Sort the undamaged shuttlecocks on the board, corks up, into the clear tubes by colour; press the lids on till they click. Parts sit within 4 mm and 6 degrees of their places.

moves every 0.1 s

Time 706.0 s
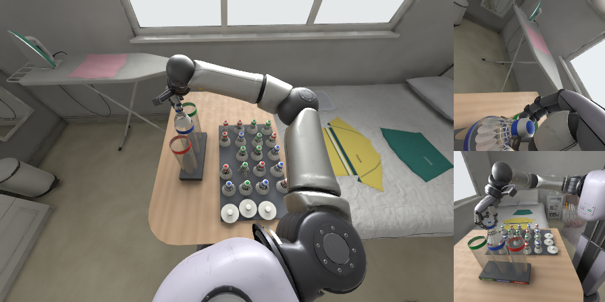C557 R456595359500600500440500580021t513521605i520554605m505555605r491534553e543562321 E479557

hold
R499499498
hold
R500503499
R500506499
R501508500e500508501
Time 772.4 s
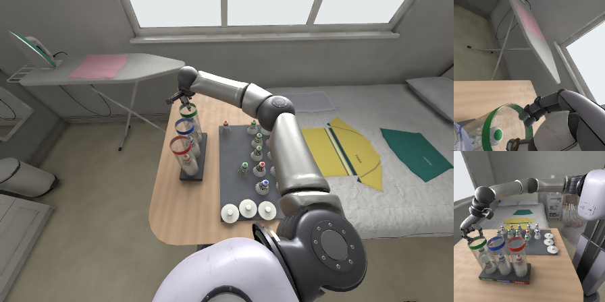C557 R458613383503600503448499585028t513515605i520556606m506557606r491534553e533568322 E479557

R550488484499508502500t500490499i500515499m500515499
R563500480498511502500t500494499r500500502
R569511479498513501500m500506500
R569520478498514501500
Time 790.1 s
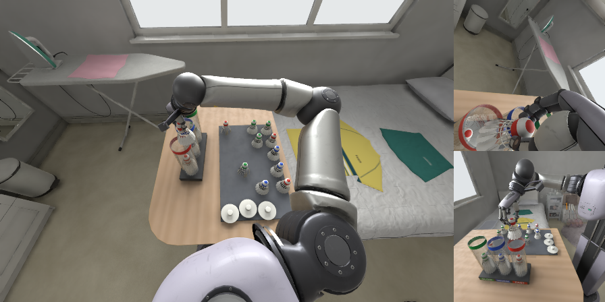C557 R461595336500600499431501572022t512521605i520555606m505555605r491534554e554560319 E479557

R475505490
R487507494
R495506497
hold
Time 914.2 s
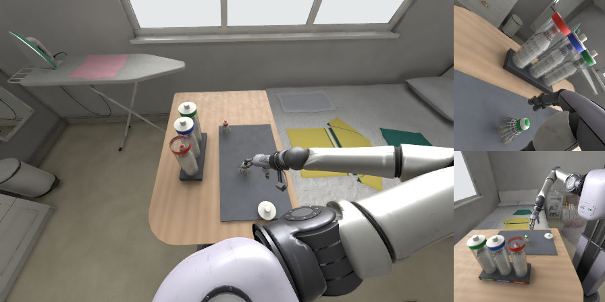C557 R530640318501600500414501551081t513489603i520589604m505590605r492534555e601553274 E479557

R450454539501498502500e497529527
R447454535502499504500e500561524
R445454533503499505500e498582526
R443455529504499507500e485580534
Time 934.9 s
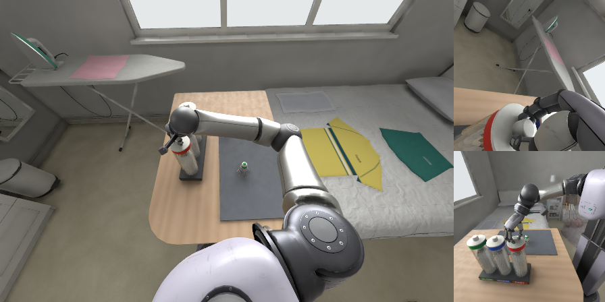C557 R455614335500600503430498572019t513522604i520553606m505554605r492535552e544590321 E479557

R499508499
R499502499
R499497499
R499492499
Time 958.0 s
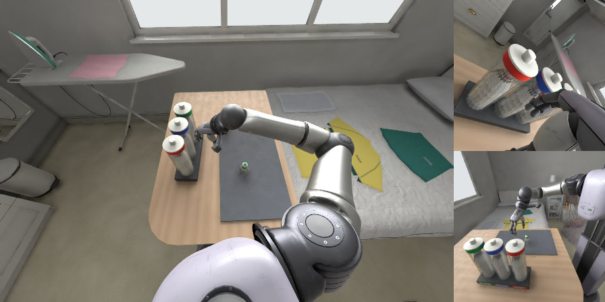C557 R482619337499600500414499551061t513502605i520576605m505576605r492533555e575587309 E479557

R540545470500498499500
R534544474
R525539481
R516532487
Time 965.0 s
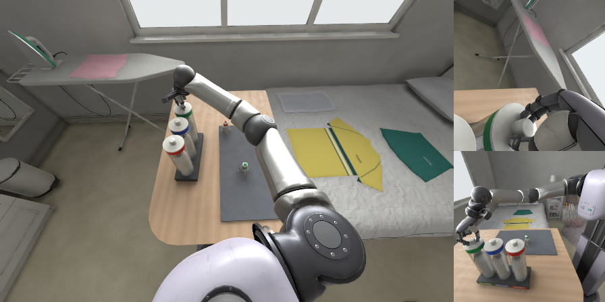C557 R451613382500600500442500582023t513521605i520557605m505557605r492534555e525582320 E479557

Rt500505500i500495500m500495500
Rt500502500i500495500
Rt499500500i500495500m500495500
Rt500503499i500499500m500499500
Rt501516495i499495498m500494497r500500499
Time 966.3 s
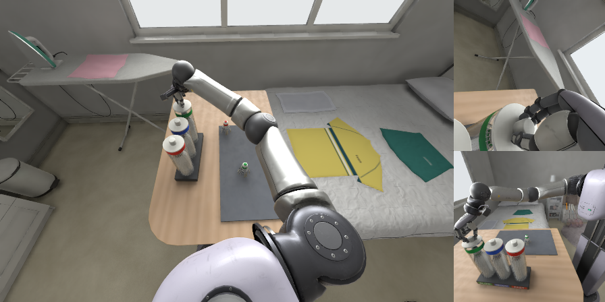C557 R451610382500600500443500582015t513526604i519553605m503554605r492534550e525581321 E479557

R499493498r500500498
R499496499t502525490i499488496m502488495r500501498
Rt502522491i499489496m502489495
hold
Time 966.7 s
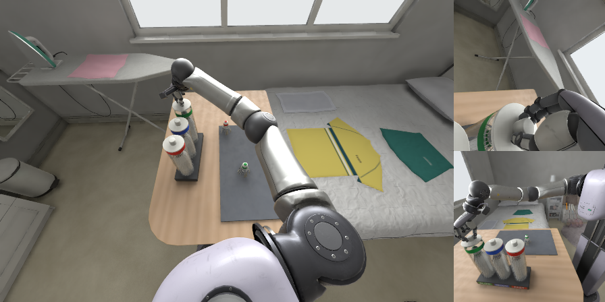C557 R451608382500600500443500582016t513525604i519553605m504554605r492535548e525580321 E479557

Rr500501499
hold
hold
R510495498500501500500t501520493i499490497m500490496
R522491497t500516495i499493498m501492497
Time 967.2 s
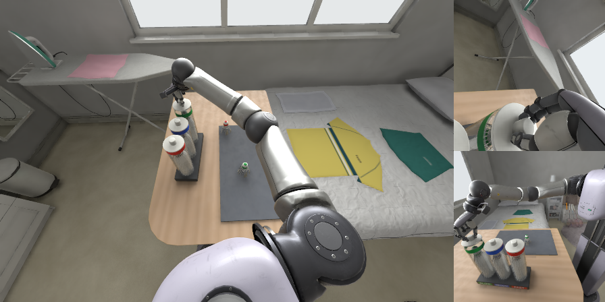C557 R452608382500600500443500582016t513525604i520553605m504554605r492536547e525580321 E479557

R540489495500502500500t500513496i499494498m501494497e539505503
R554490492500503500500t500511497i499495498m501495498e551509501
R563497489500503500500t500510497m500495498
R567504486500504500500i500496499
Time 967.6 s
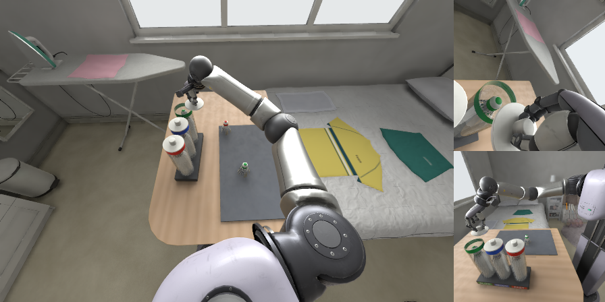C557 R468606380500600500445500584017t512524604i520553605m506555605r492536547e539582321 E479557

R566517483e570506487
R562528481500503500500t501510498
R555540481499503500500t501509498i499496499
R547550481499504500500t501508498
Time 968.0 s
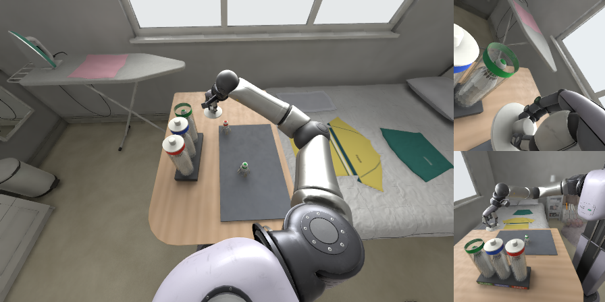C557 R488615375500600500448500586018t512524605i520553605m506555605r492536547e560585317 E479557

R537557482
R530563483500503499500e529519479
R522567485500503499500m500495498e521521481
R516569487500503499500e513522484
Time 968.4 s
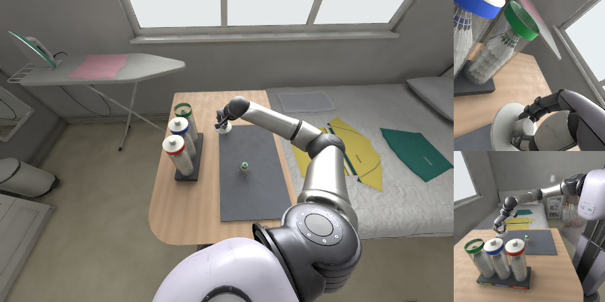C557 R497635371500600500451500587018t513524605i520553605m506555605r492536547e571590310 E479557

R511571489500503500500t501508498i499497499e506523487
R507571490m500496499e500524490
R503571492500502500500e494525492
R501568493500502500500e490525494
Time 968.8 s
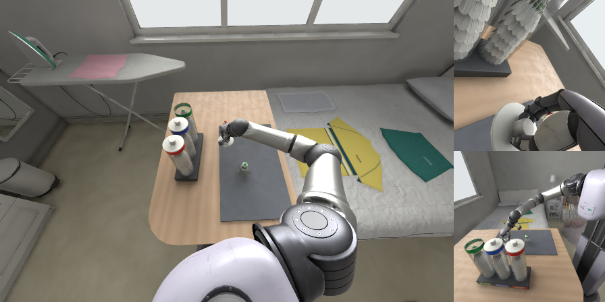C557 R500657368500600500454500589018t513524605i520554605m506555605r492536547e572598306 E479557

R500559495500502500500e488523495
R500548496500502500500
R500533498
R500521499
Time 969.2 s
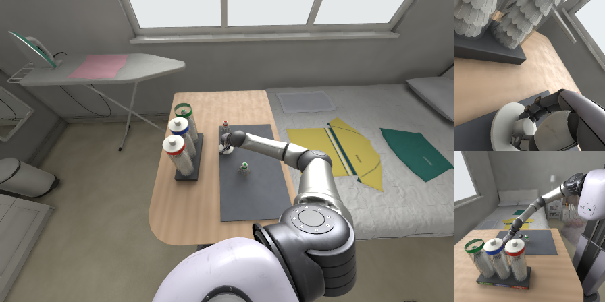C557 R500672367500600500455500589018t513524605i520554605m506555605r492536547e569604305 E479557

R499513499
R499508499
hold
hold
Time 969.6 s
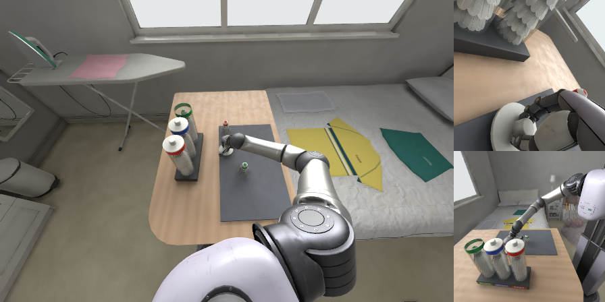C557 R500675367500600500455500590018t513524605i520554605m506555605r492536547e568605305 E479557

hold
hold
Rt501504499i500498499m500498499
R500498500t499500500i500499500m500499500
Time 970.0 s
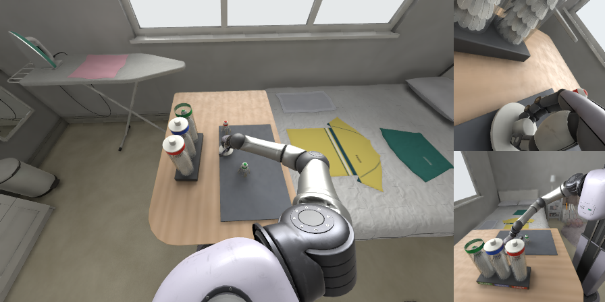C557 R500675367500600500455500590018t513524605i520554605m506555605r492536547e568605305 E479557

R500496500t500498500i500502500m500502500
R500493500t500497500i500503500m500503500
R499489499t500496500i500505500m500504500
R499485499t500493500i500508500m500508500r500499502
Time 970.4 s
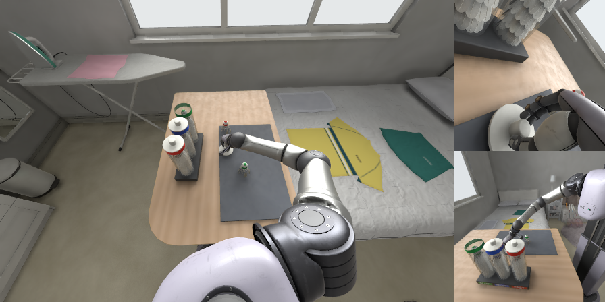C557 R500673367500600500455500590026t513520605i520558605m506559605r492536547e568605305 E479557

R499475499t500485500i500515500m500515500r500499504
R499464500t500479500i500522500m500521500r500498505e509488502
R498450501t500474498i500526499m500525499r500499505e510484503
R496438503t500481498r500499504e509480505
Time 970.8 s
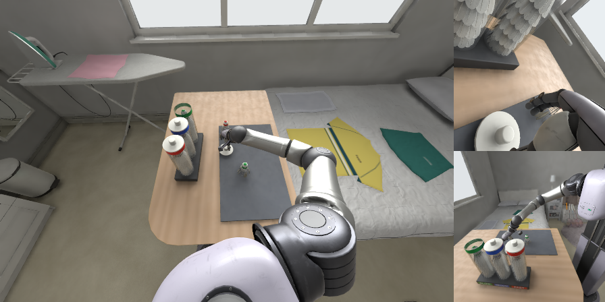C557 R499662368500600500456500590074t513497604i520584605m506583606r492534553e571601306 E479557

R493431505501499500500r500500503e507477507
R491427507503499501500m499504500e504477508
R487427509505498503500e501479508
R484428511507497504500e498481509
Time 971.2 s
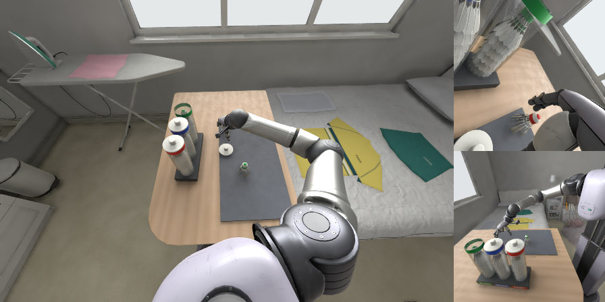C557 R496640370498600503455496589081t513490603i520589604m505590605r492534555e572594308 E479557

R480430514508497505500e494483510
R476432516510496506500e489485512
R470434518512496507500e484487513
R465439520512496507500e478488515
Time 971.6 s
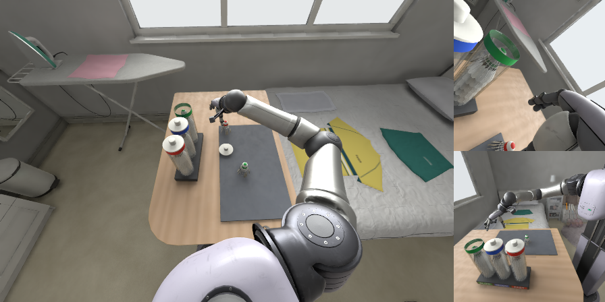C557 R489619376491599514452484586081t513490603i520589604m505590605r492534555e569589311 E479557

R459444522513496507500e471492516
R453449524512496507500
R447457525512496506500
R442464527511496506500
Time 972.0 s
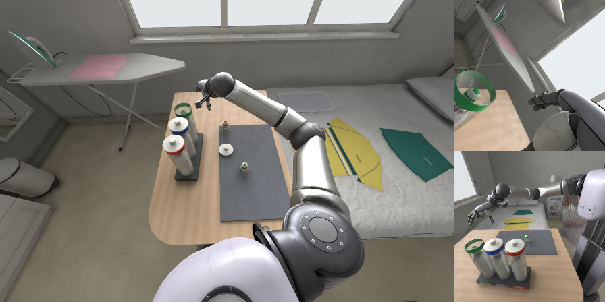C557 R474603384483595525450470581081t513490603i520589604m505590605r492534555e559586317 E479557

R438475527509497504500
R435485527506498503500e433492512
R435499526504499502500e430493507
R438513523e429498501
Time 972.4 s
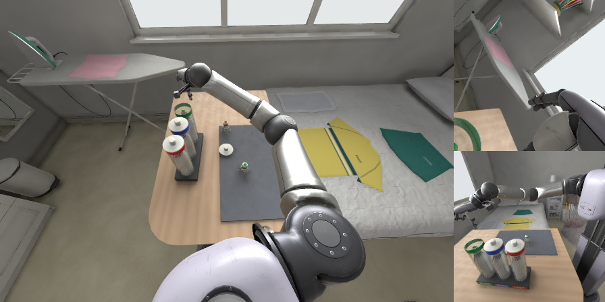C557 R454599393479593531449463578081t513490603i520589604m505590605r492534555e539583321 E479557

R451525518
R465532511
R481534506
R491533502
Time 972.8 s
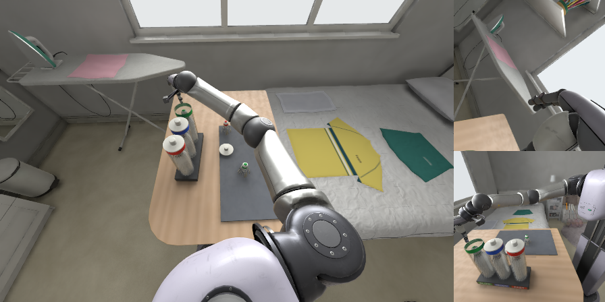C557 R444608397479593531449462577081t513490603i520589604m505590605r492534555e524584320 E479557

R497528500
R499523498
R501515496
R501507493
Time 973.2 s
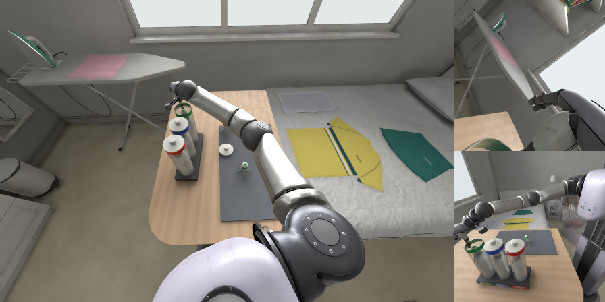C557 R443615397479593531449462577081t513490603i520589604m505590605r492534555e523587319 E479557

R502503492
R503500492
R502499494
R501499495
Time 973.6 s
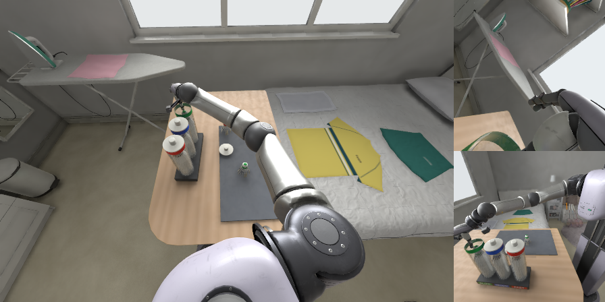C557 R444616395479593532449462577081t513490603i520589604m505590605r492534555e526588319 E479557

hold
R500498498
R499493500
R499487500
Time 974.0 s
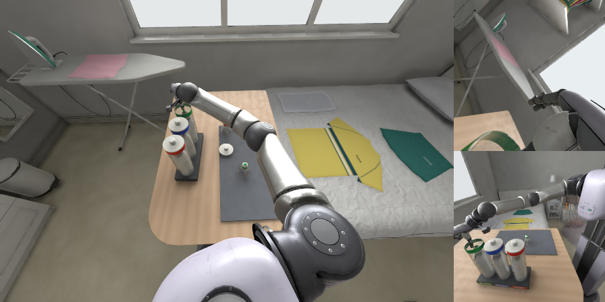C557 R444615395479593531449462577081t513490603i520589604m505590605r492534555e526588319 E479557

R502480494
R506474486e514497503
R510469479e521497503
R511469476e523498502
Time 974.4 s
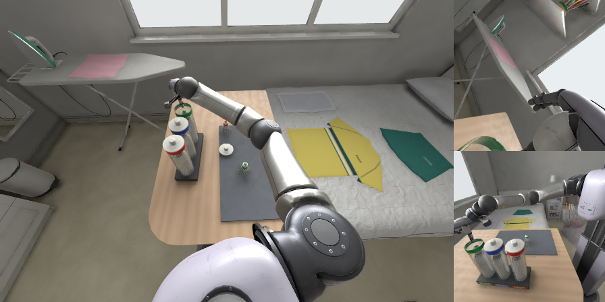C557 R446608391479593532449462577081t513490603i520589604m505590605r492534555e529587320 E479557

R508476481
hold
hold
hold
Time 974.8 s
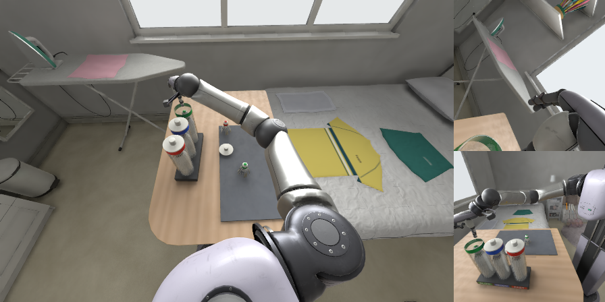C557 R447603388479593532449462577081t513490603i520589604m505590605r492534555e534586320 E479557

hold
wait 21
R501504505499500499500
R502509511498500498500
R503514517496500497500
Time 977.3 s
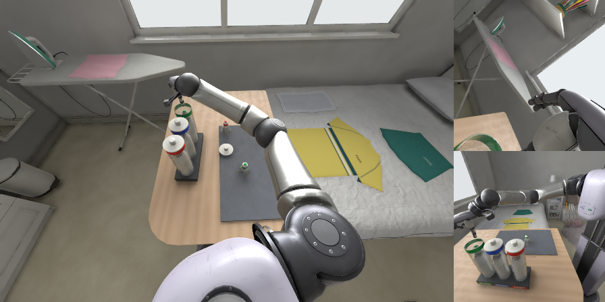C557 R448604389480593530449463578081t513490603i520589604m505590605r492534555e533586321 E479557

R504517520496500497500
R503521515
R501524508
R501524502
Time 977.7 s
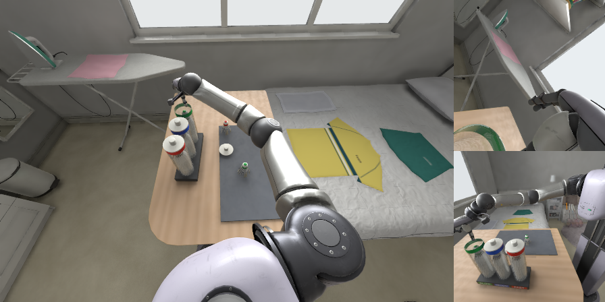C557 R449611395482595527448468579081t513490603i520589604m505590605r492534555e529586320 E479557

R500521499
R498514498
R497508497
R496502497
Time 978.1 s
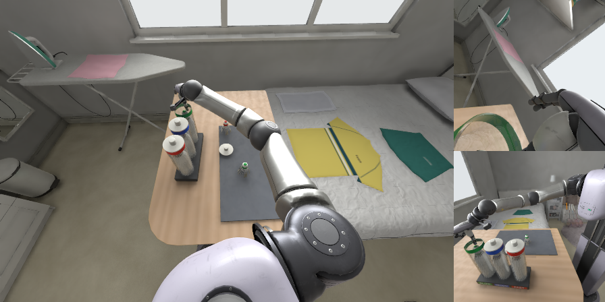C557 R449617395482595527448468579081t513490603i520589604m505590605r492534555e529588320 E479557

R496500496
hold
R497499497
hold
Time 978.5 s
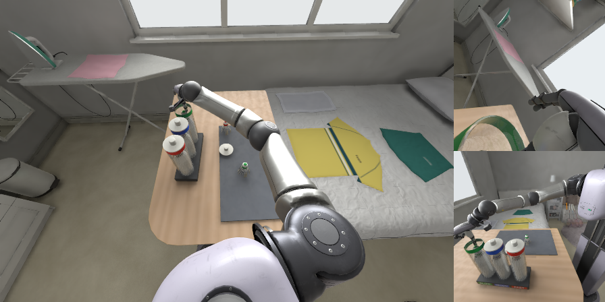C557 R448617394482595527448468579081t513490603i520589604m505590605r492534555e529588320 E479557

R499498498
R501493500
R504486498e504498501
R507470488e514495502
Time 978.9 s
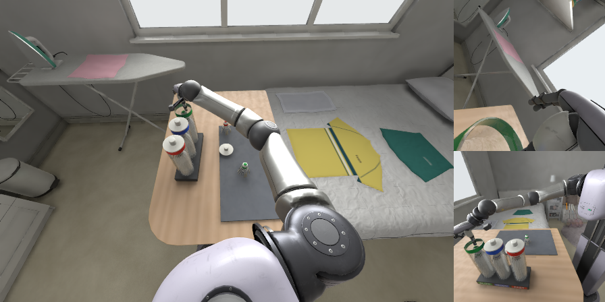C557 R448616394482595527448468579081t513490603i520589604m505590605r492534555e529587320 E479557

R510458476e523493503
R509461475
hold
hold
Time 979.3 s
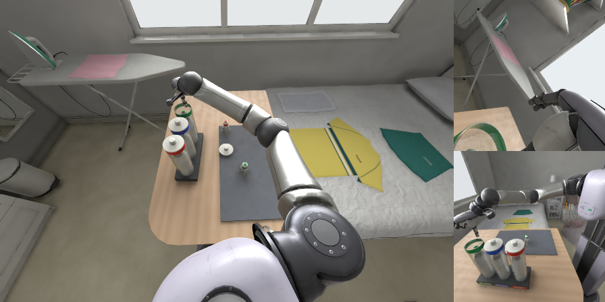C557 R450605388482594527448467579081t513490603i520589604m505590605r492534555e535585321 E479557

hold
hold
hold
hold
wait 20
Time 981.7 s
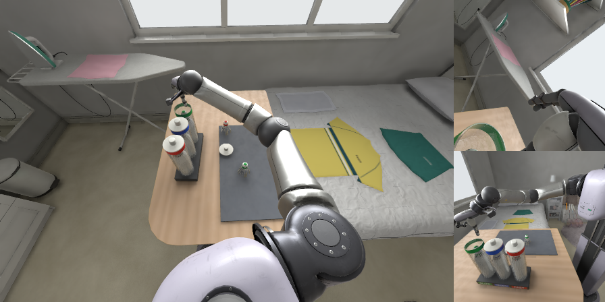C557 R451604388482595527448468579081t513490603i520589604m505590605r492534555e535585321 E479557

R500497489499500499500t500511501i500491501m500494500
R500495480497499498500t500517501i500485501m500488500
R499493469494498495500t500516501i500486501m500488500
R499493463490498493500t500513500i500488500m500488500
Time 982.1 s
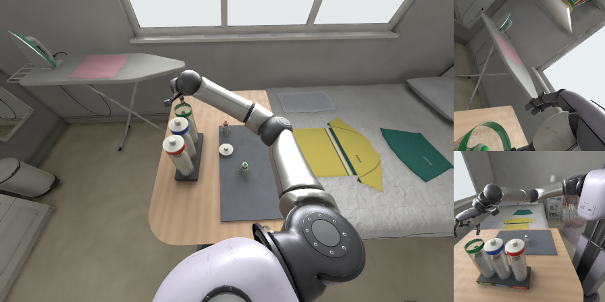C557 R451603382484596523446472580059t513505604i520575605m505578605r492534555e536585321 E479557

R498494459487497490500t500507500i500490500m500488500e497492501
R498497457484497489500t500506500i500496500m500488500e493492501
R498501457484497489500t500504500i500495500m500495500e491494501
R498506458486497490500t500501500i500499500m501500500e494498500
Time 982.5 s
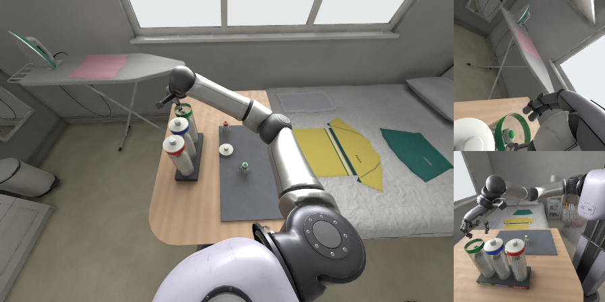C557 R451603369495600507442491581043t513512604i520567606m505567605r492534555e535582321 E479557

R498515462490498493500t500507499i500495499m500498499
R498523468493498495500t500501500i500499500m500498500
R499527478t500509499i500495499m500494499r500500499
R500525487t500498500i500501500m500499500r500500501
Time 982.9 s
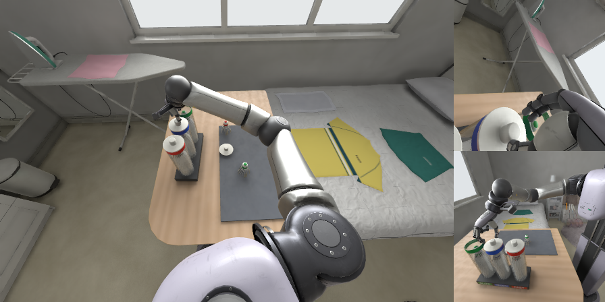C557 R451609359500600500440500580034t513517604i520563605m505564605r492534555e535584321 E479557

R500518493i500501500
Rt500496501r500500501
R499503498
hold
